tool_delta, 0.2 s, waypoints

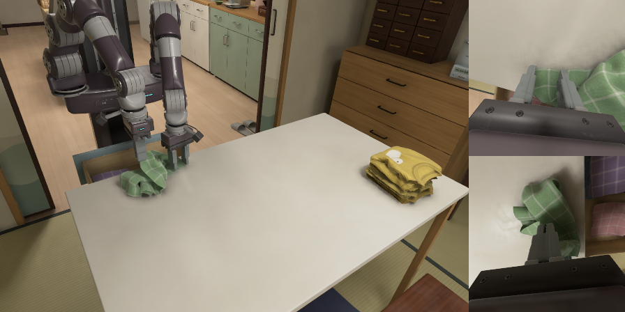R -257 536 788, 2 100 -6, -52 6 85, 2. L -161 619 876, 0 100 -1, -72 0 -70, 37. Base. Camera 1420, 2 56 83, 100 -4 0

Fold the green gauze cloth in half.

R500500500500500500498 L500500506500500500500 B500500500
